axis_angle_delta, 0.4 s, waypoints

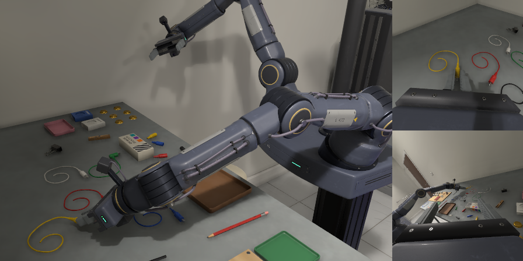R 403 -423 261, 61 79 -10, 71 -60 -38, 97. L 819 80 35, 58 -58 -57, -71 -70 -1, 11. Camera 907 757 553, -43 -80 -42, -88 47 2

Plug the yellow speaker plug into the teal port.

right position: 1.5 1.5 0.9; rotation: -0.93 -0.17 0.33 10.2; gripper: 8.4
left position: -1.3 0.0 7.6; rotation: 0.27 0.60 -0.75 0.1; gripper: 0.0
